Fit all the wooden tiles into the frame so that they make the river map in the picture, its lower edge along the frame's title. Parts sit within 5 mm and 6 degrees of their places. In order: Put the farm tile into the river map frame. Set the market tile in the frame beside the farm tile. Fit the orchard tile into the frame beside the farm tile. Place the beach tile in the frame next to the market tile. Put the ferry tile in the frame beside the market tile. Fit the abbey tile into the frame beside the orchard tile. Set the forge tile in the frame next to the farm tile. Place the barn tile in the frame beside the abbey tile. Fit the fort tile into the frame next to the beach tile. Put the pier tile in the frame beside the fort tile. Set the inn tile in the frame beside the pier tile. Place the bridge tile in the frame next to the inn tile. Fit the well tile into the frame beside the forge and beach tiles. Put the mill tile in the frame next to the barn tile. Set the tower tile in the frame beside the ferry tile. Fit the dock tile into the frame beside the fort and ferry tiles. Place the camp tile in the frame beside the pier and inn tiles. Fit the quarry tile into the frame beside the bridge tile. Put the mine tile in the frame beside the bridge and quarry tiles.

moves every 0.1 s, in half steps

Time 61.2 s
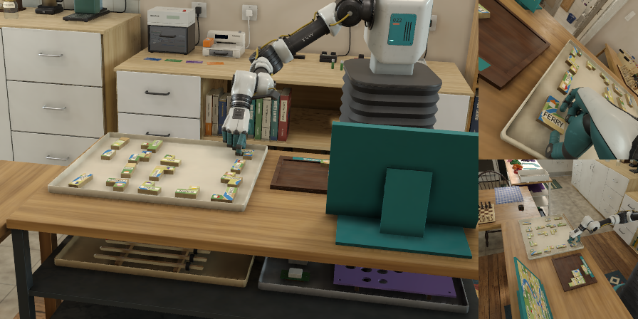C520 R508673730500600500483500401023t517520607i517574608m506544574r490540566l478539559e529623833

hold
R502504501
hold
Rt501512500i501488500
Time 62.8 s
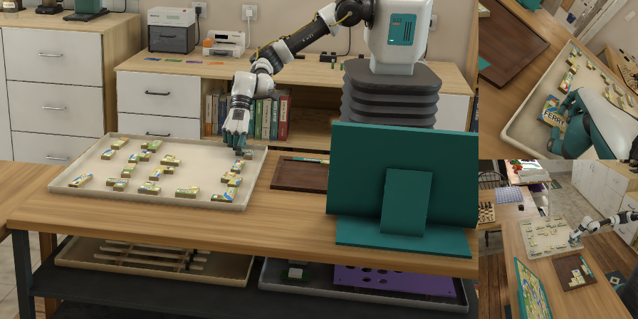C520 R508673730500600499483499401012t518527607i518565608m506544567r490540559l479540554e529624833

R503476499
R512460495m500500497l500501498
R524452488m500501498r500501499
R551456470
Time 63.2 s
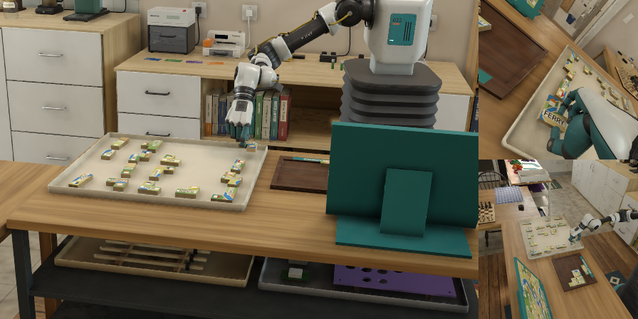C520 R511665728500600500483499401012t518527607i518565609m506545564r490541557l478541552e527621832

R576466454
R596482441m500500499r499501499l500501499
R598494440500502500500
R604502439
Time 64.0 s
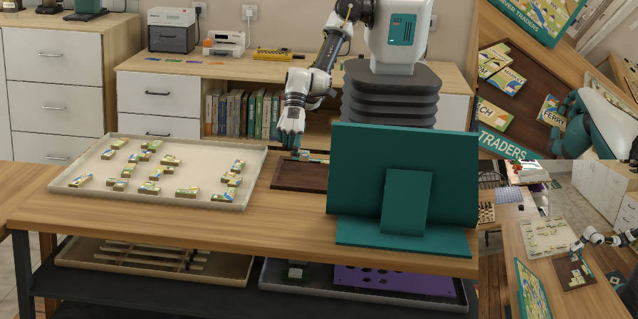C520 R550664704501600500481500402013t518527607i518565609m506545563r490542556l478542551e566645802

R585522449499502502500
R560520466
R534514482
R513508493
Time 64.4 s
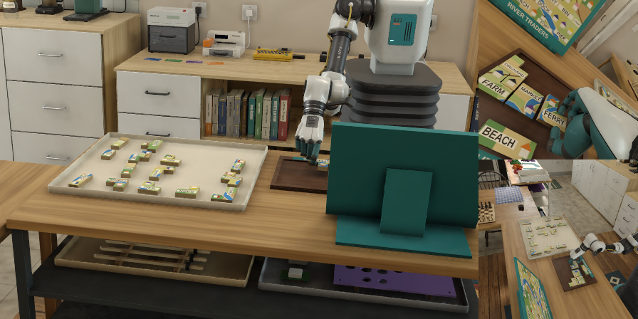C520 R560667697500600499480499402013t518527607i518565609m506545563r490542556l478542551e581647794

hold
hold
hold
hold
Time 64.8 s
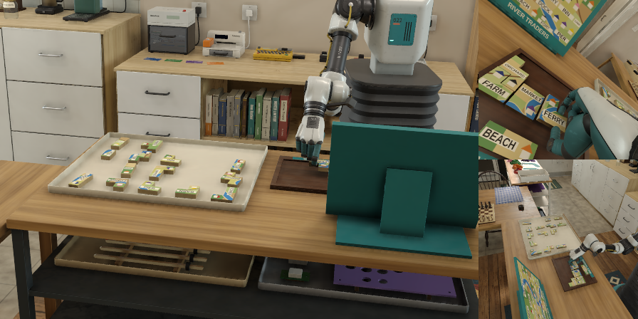C520 R560667697500600499480499402013t518527607i518565609m506545563r490542556l478542551e581646794

R501500503
hold
R501500503
hold
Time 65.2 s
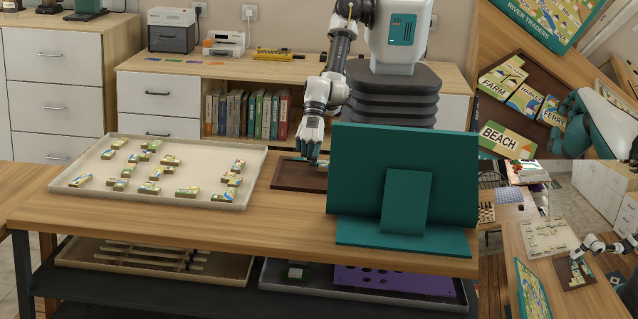C520 R560667697500600499480499402013t518527607i518565609m506545563r490542556l478542551e581647794

hold
R501504503498502499500
R501508503496504498500
R504514502
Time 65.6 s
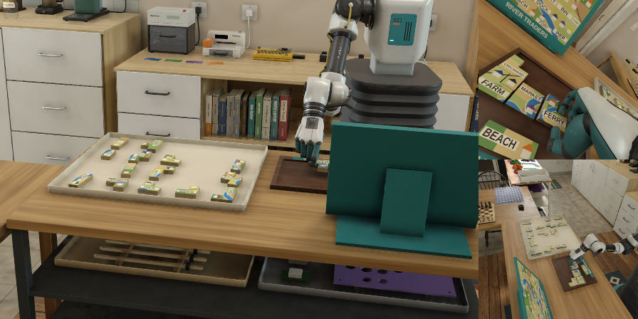C520 R560668697501600498479498402013t518527607i518565609m506545563r490542556l478542551e581647795

R504516502
R504520502498500499500
R502518501
R506512501
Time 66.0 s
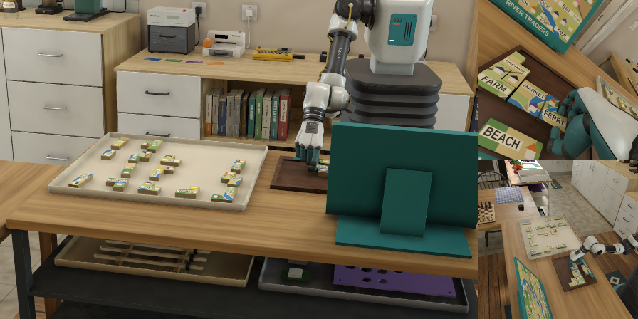C520 R560672697501600497479497402013t518527607i518565609m506545563r490542556l478542551e582648797

R510506498t500507497i501491495r500501500
R510504498t500502499i500497499
Rt500499500i500501500r500499500
Rt500496500i500503500r500499500
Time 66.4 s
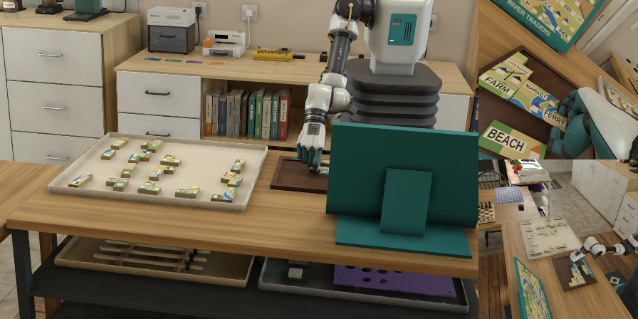C520 R562672697501600497479497402014t518526607i518566609m506545563r490542556l478542551e583648796

Rt499494500i500505500
hold
Rt500499500i500503500m500499503r500499502l500499502
Rt500501500i500501499m500499506r500499503l500499503
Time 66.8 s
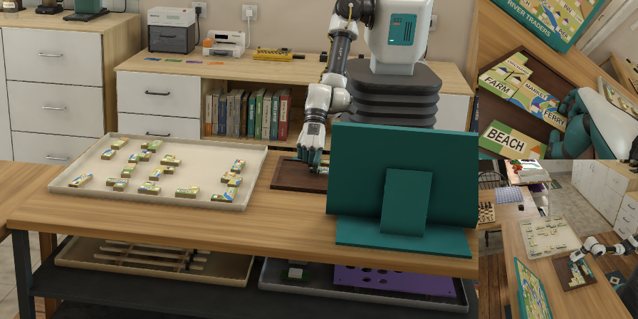C520 R562672697501600497479497402020t517522607i518571609m506544564r490541557l478541552e583648796

R501496503i499500499r500499507l501498506
R503484504m500500506l501499504
R500470504500496500500m500500506r500500504
R497458510502490501500r500500502l500500502
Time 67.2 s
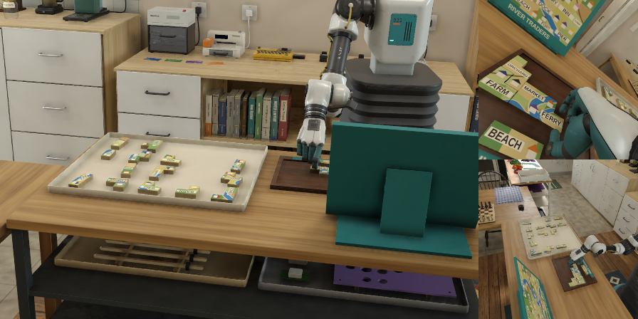C520 R561668697501600497480497402019t517522607i517570608m506543572r490540563l478540556e582648796

R485456524502476501500t499498500i500503500m500500503r500500502
R474464545500458500500r500500502l500500502
R464478560500442500500r500500502
R461490567502432501500
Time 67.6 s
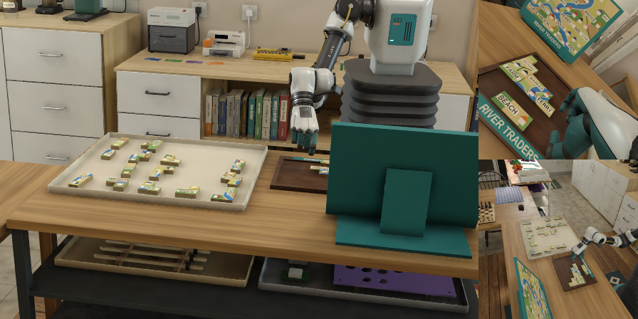C520 R556662706501600498511498401022t516521607i517573608m506543574r490540566l478540559e568646802

R461496570502430501500l501499501
R461500572502428501500
R461500572500428500500
R459500571501428498500
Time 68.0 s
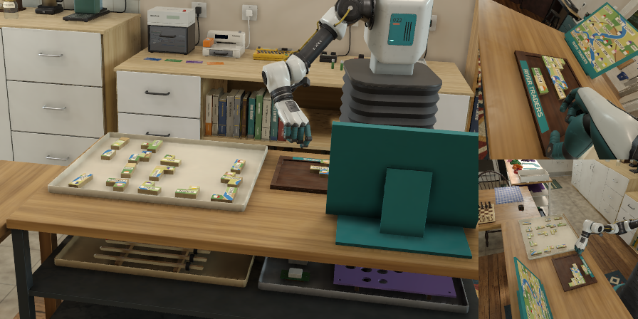C520 R548662721500600499558499418023t516521607i517573608m506543574r490540566l479539559e544636814

R459502571501430498500
R459502571500430500500
R460502569500432500500
R460500565502434501500
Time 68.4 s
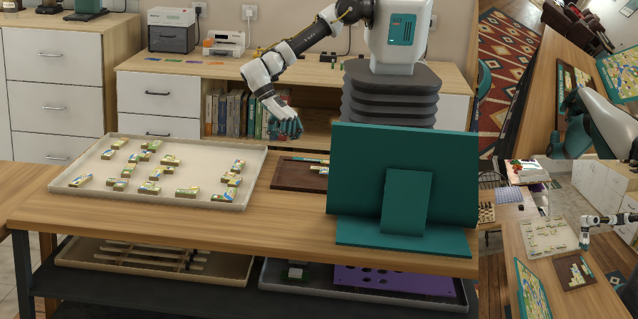C520 R539662735500600499589500454023t516521607i517573608m506543574r490540566l479539559e531624821

R469500551502448501500
R482502531500468500500
R492502516501484498500
hold
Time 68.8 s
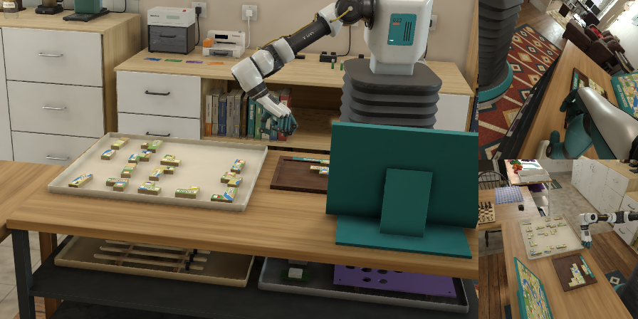C520 R536662740500600499597500474023t516521607i517573608m506543574r490540566l479539559e529621821

hold
hold
hold
hold
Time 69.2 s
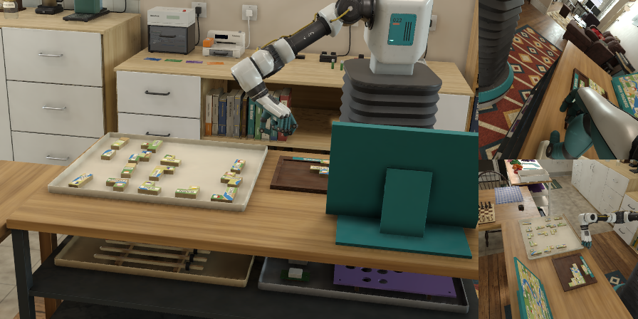C520 R536662740500600500597499474023t516521607i517573608m506543574r490540566l479539559e529621820

B500497500
B500493501
B499487502
B499481502
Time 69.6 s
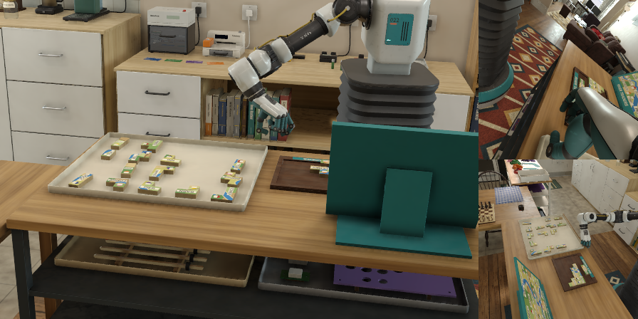C520 R532662740500600500597500474023t516521607i517573608m506543574r490540566l479539559e527621820

B499476503
B499472504
B499467505
B499463505
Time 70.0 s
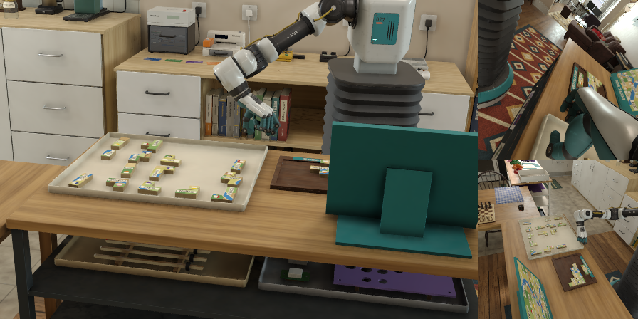C520 R520661740500600500597499475023t516521607i517573608m506543574r490540566l479539559e515621819

B498460506
B498456506
B498453506
B498451507
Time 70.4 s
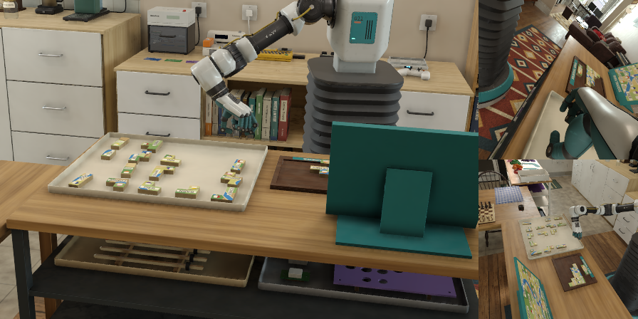C520 R503662739500600500597500477023t516521607i517573608m506543574r490540566l479539559e497621819

B498449507
B498448507
B498449507
R504500502 B498448508
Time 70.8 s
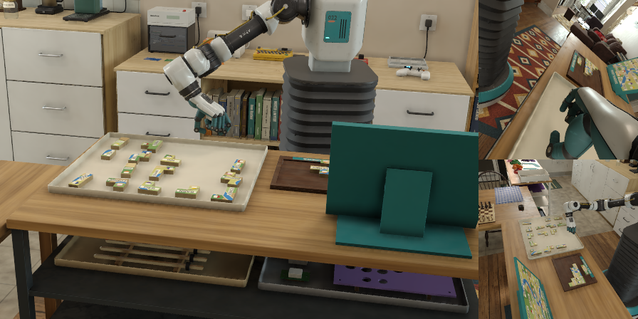C520 R483662737501600500598499479023t516521607i517573608m506543574r490540566l479539559e475621817

B498449507
B498450507
B498452507
B498455506
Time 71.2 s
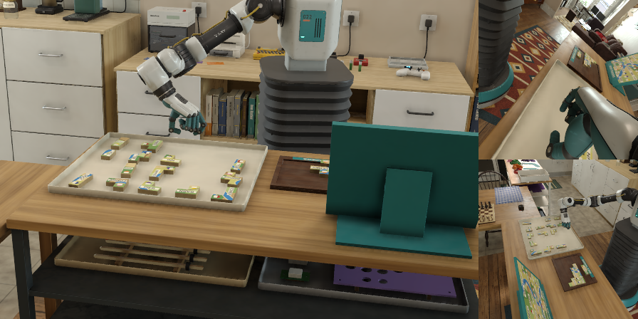C520 R464662736500600500598499481023t516521607i517573608m506543574r490540566l479539559e454621815

B498458506
B499462505
B499465505
B499469504
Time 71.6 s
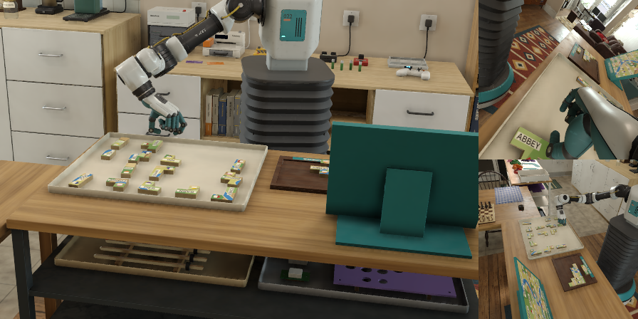C520 R450662734501600500599499483023t516521607i517573608m506543574r490540566l479539559e437621813

B499474504
B499480503
B499485503
R509494505499500502500 B500491502
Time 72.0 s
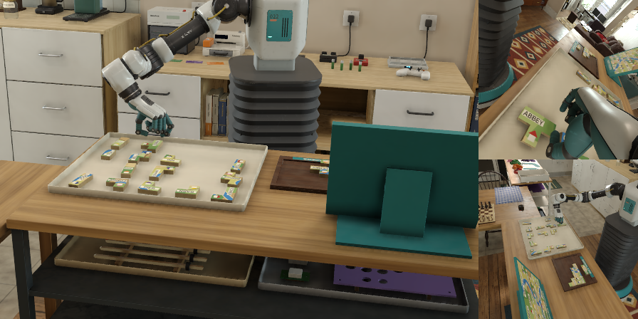C520 R441663732501600500599499484023t516521607i517573608m506543574r490540566l479539559e428621812

B500496501
hold
hold
R500500504
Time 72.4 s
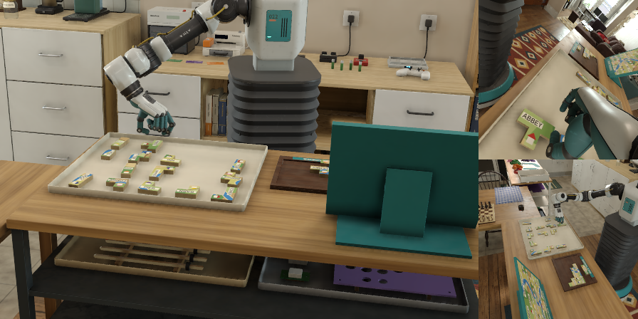C520 R442661733500600500599500484023t516521607i517573608m506543574r490540566l479539559e426620813

hold
hold
hold
R502498505
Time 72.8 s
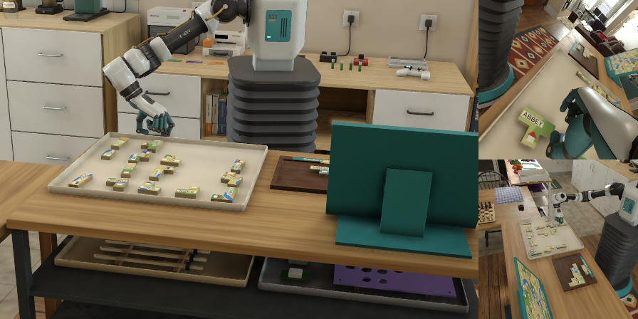C520 R442662732500600500599500484023t516521607i517573608m506543574r490540566l479539559e426620813

hold
hold
hold
R501512503
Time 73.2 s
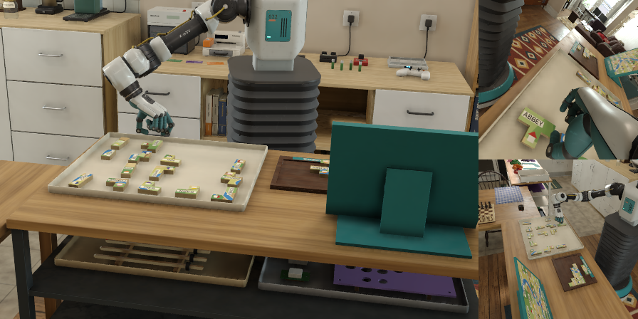C520 R442662732500600500599500484023t516521607i517573608m506543574r490540566l479539559e426620813

R499524502
R497534501500498500500
R497538501
R498536504
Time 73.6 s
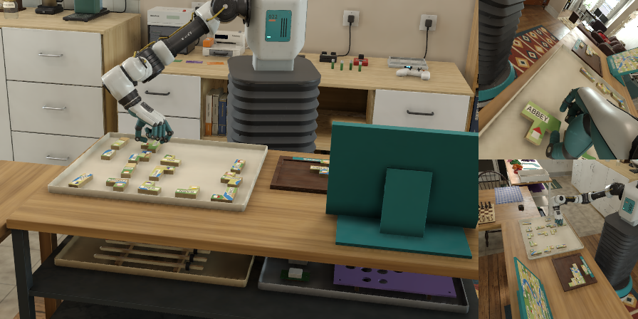C520 R441669732501600500599499485023t516521607i517573608m506543574r490540566l479539559e429623812

R500530504
R500520504
R503512504
hold
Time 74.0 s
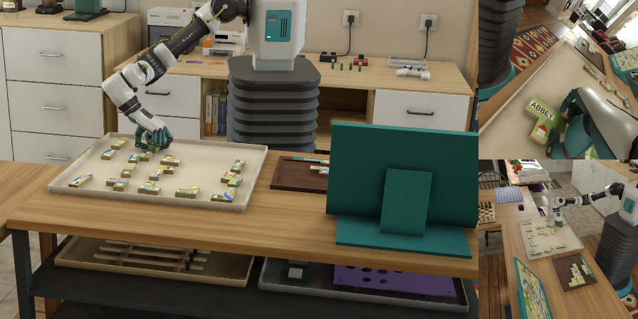C520 R441673732501600500599499485023t516521607i517573608m506543574r490540566l479539559e431626812

hold
hold
Rt501512500i501488500
hold
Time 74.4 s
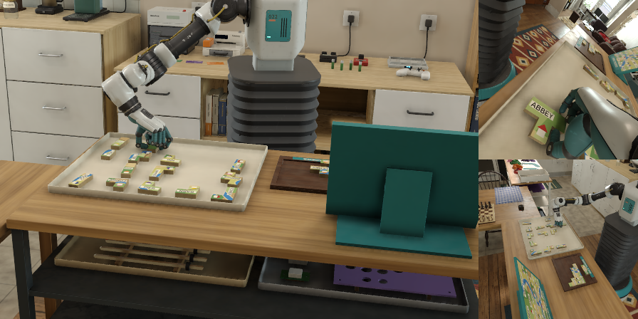C520 R441673732501600500599499485014t517526607i517567608m506543574r490540566l479539559e431626812

Rt501511499i501489499
Rt500501499i500498498
Rt500500497i501494496m500500498r500500498l500500499
Rt501504496i502491495m500500497r500500497l500500497
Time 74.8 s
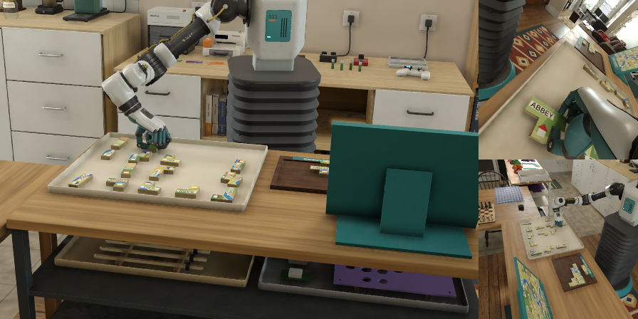C520 R441673732500600500599500485013t517526606i518565607m506543573r490540565l479539559e431626812

Rt501507496i502490495m500500497l501500497
Rt501508497i502489496m500500497r500500497
Rt500509497m500500497r500500497l501501498
Rt500509496m500500497l500500498
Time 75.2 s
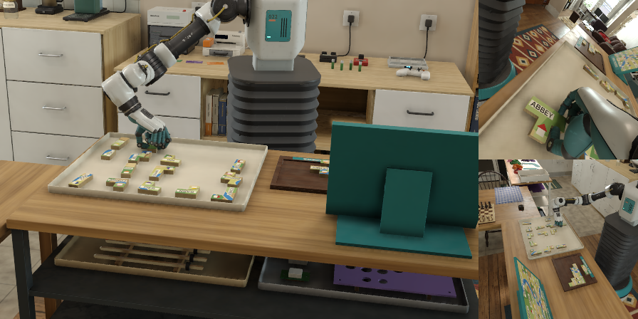C520 R441673732500600500599499485012t518527607i518565608m506544569r490540562l479540556e431626812

Rm500500497r500500497l500500498
Ri502488495m500500497l500500498
Rm500500497r500501497l500501498
hold
